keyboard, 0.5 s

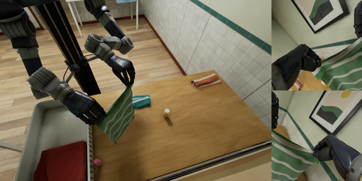R -136 433 202, 46 87 -18, 74 -49 -46, 0, tips 15 39 125, 21 53 126, 3 52 127, -13 47 122, -28 49 110. L -40 432 359, 37 87 -33, -74 49 46, 0, tips 16 -36 125, 22 -52 126, 4 -50 126, -12 -47 122, -28 -49 109. Base. Camera 1733, -1 80 59, 100 1 0

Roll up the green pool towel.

R> a8 w26 e2 L> a3 w22 e2
